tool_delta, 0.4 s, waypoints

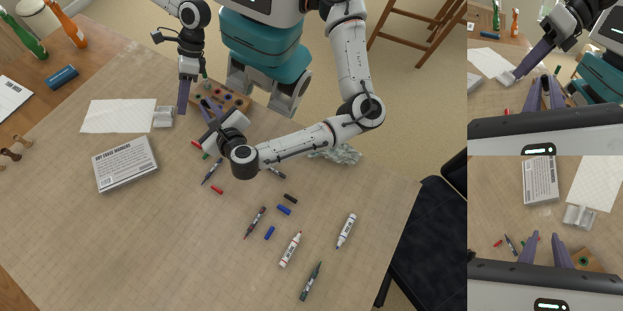R -199 598 457, -32 87 -38, -20 33 92, 32. L -117 568 438, -42 30 86, 74 -43 51, 16. Camera 1598, -6 90 43, 100 7 0

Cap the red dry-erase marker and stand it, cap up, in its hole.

R467469559462476564500 L481598522467495553484
